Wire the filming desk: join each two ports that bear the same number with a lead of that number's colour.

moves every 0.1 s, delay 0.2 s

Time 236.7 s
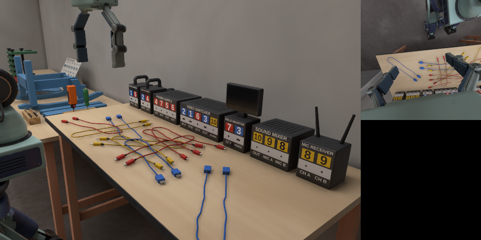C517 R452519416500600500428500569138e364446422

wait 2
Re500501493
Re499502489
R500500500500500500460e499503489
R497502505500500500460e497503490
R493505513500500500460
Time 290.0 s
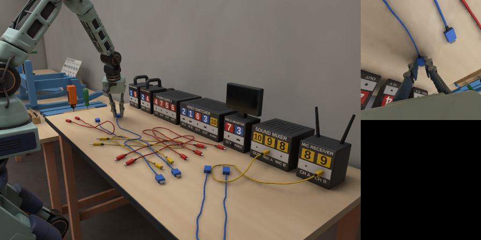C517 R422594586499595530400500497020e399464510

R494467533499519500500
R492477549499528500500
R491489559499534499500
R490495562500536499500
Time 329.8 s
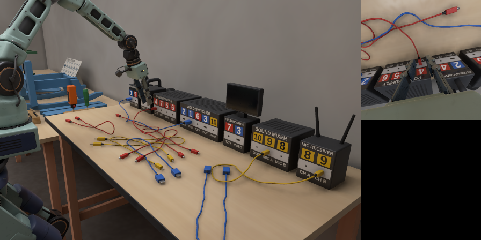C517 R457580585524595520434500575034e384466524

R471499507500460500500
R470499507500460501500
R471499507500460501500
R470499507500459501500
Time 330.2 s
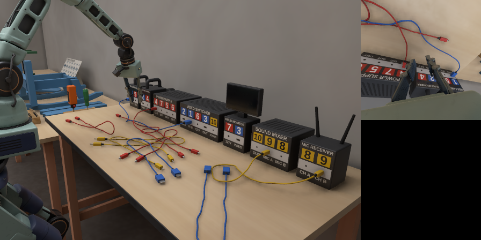C517 R443578587508595529403501525034e388461515

R470499506500459501500e512504498
R471500505500461501500
R473501506500464501500
R480508504500473500500
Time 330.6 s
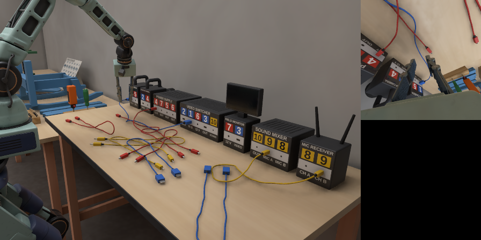C517 R430577590489595528406500465034e394462511

R488516502501483500500
R494520501500492501500
R499518501500498501500
R500512500
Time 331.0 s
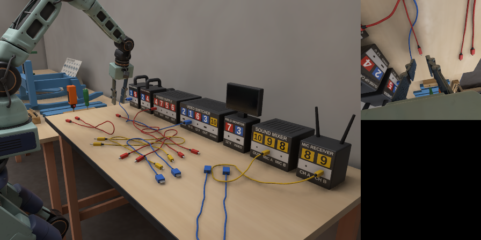C517 R422582592480595523425500434034e398465513

R500505499
hold
hold
hold
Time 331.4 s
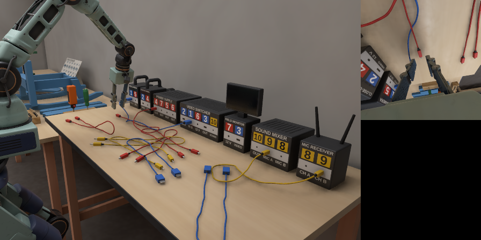C517 R422586592479595523425500434034e400467515

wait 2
R500509500
R500518500500501500500
R500523500
R501521501
R500515500
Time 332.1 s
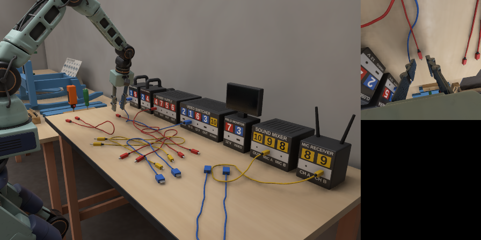C517 R422590592479595523425499434034e402469516

R500508500500500499466
R500503500
hold
hold
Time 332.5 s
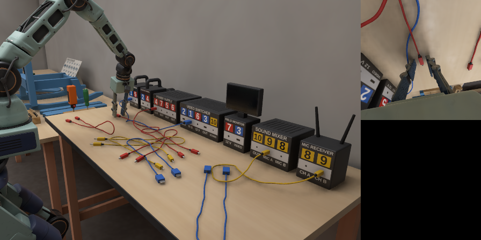C517 R422597592480595523425500434033e404472518

R500500500
hold
hold
hold
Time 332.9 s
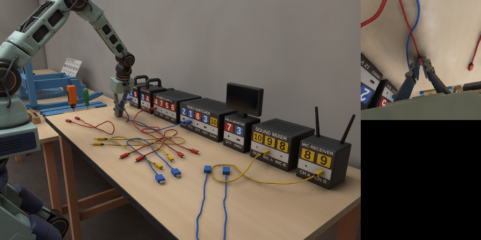C517 R422597592480595523425500434011e404472519

R500491500
R500481500500501500500
R501470500500505500500
R504466501500510500500
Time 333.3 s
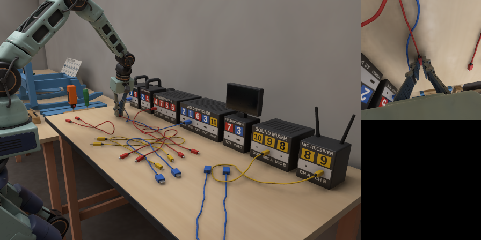C517 R422596592480595523425500434011e403471518

R509474503500520500500
R513486505500530500500
R515495505500536500500
R516498505500539500500e478495509
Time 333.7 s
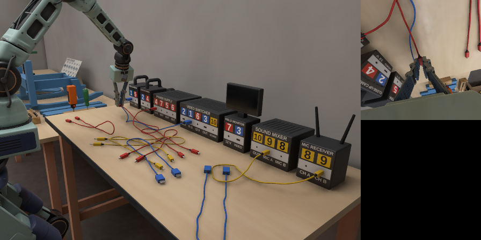C517 R424583593485595526414500448011e397465514

R517499505499540500500
R516500505499540500500
R517500505499540500500
R516500505500540499500
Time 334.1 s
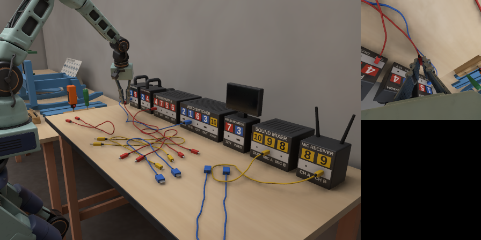C517 R431582595500595530400499503011e389463517

R515500505500539499500
R515500505500536500500
R516505507499527500500
R516510509500517500500
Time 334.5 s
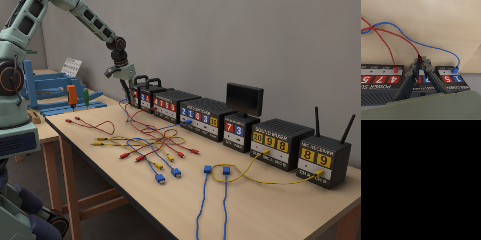C517 R439582597517596524419500559011e379465526

R514513509500508500500
R511512507
R507508505
R504502503
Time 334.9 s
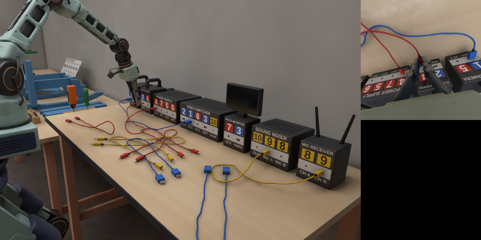C517 R445585600523596517439500580011e377472534

R502500502
hold
hold
hold
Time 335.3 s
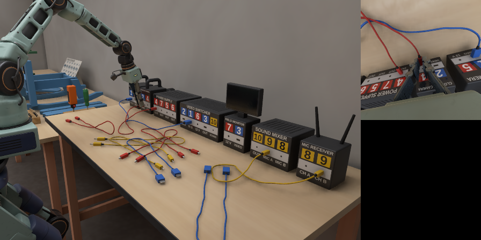C517 R448587602523596518440500580011e379474536

hold
R502500501500501500500
R505501502
R507501504
R508501505
R509500506
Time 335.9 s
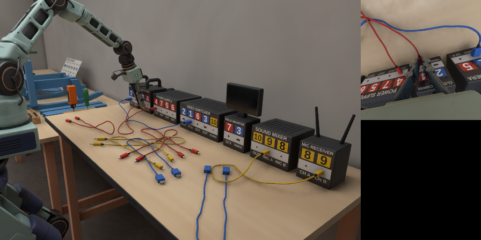C517 R449587602523596517440500580011e379475537

R509500507500500500500
R511501509
R513501510
R510501508
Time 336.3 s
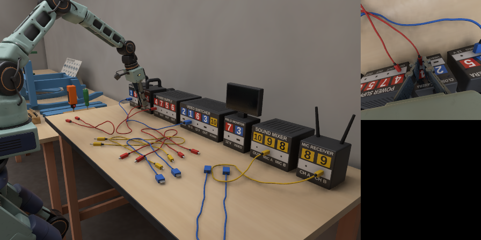C517 R451588604522596516440500580011e382478538

R509501507
R504501504e495499501
R499501500
R499501499
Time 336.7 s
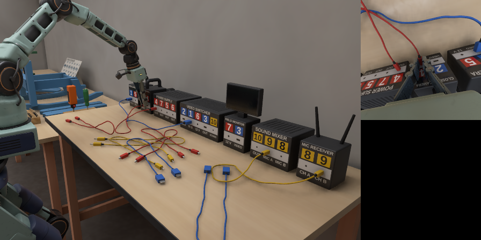C517 R452588605521596515440500580011e383479539

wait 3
R499500500
hold
hold
R499500499500500500523
hold
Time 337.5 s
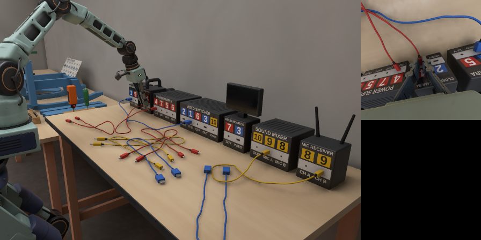C517 R452588605523596517440500580011e381478539

R500500500
hold
hold
hold
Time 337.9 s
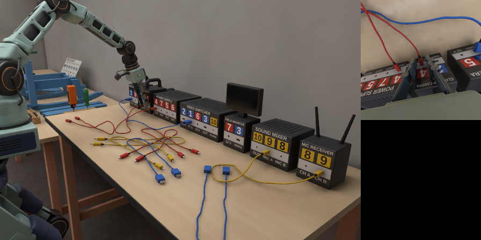C517 R452588604523596517440500580034e381478539

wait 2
R496493497
R490486493
R480479488500495500500
R470478485500489500500
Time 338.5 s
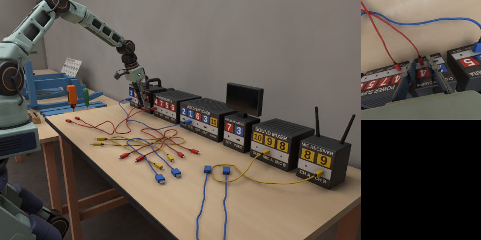C517 R451586604523596517440500580034e380477538

R459484484500478500500
R451494485500468500500
R446499485499462500500
R442499484499460500500
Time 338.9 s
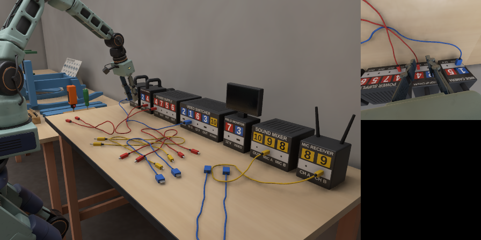C517 R438579598520596522427500568034e375465527

R441499484500459501500
R440499484500458501500
R441499484500458501500
R441499484500458501500
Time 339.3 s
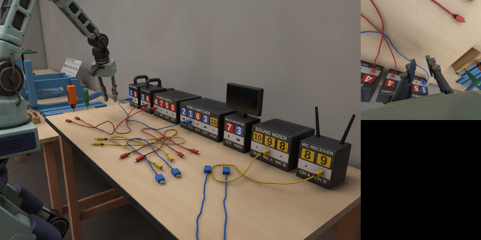C517 R410578590503595530400501507034e375455512

R442500484500459502500
R447501486500462502500
R460508489500472501500
R475516493500482501500
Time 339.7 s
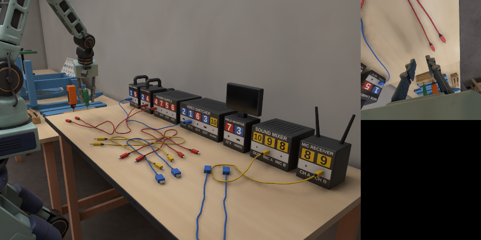C517 R385577583485595526415501448034e375452504

R488520497499491501500e505507514
R497518500
R499512500
R501505500
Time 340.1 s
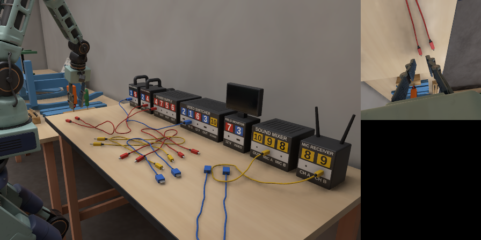C517 R375584581479595522430500429034e376453506

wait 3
R500500500
hold
hold
R500509499
R501518499
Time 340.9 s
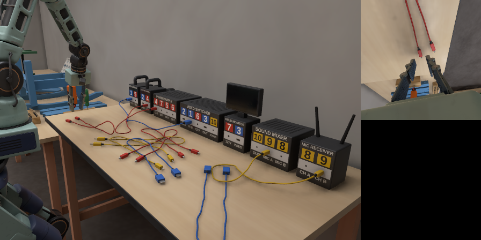C517 R375586581478595522429500429034e377454508

R501522499
R500521499
R500515499
R501509500501501500466
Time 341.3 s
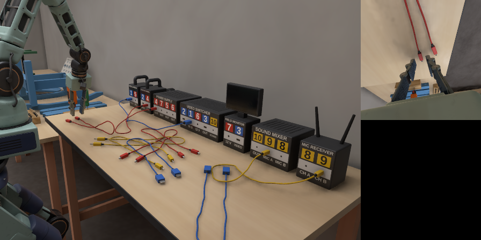C517 R376593580478595521430500429034e380457512

hold
R500501500500500500500
hold
hold
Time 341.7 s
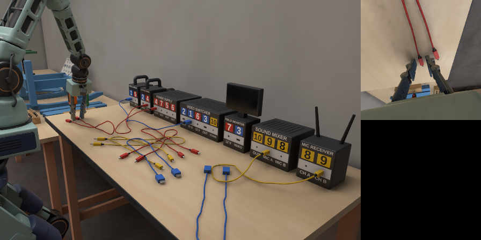C517 R376597580478595522429500430026e383459514

hold
hold
hold
R500490500
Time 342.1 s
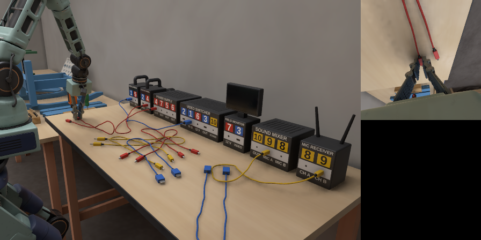C517 R376597580478595522429500430011e382459514

R500479501
R504468504500504500500
R511462509500511500500
R521467519500522500500
